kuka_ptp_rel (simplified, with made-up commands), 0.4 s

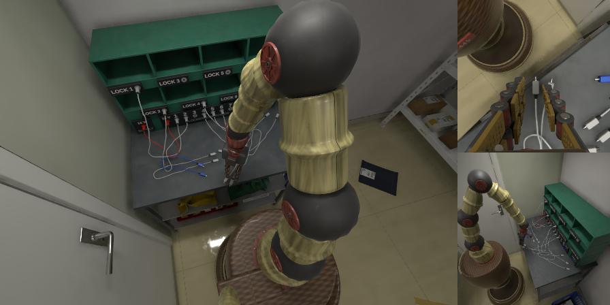R joints -6 15 14 131 15 30 -152, 371 71 898, -16 11 -98, 58 81 -1, 25. Torso joints 222. Base. Camera 40 175 1697, 48 -13 -87, -26 -97 0

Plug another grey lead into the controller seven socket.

PTP_REL {A1 -0.04, A2 0.14, A3 0.05, A4 0.10, A5 0.15, A6 -0.32, A7 -0.14}
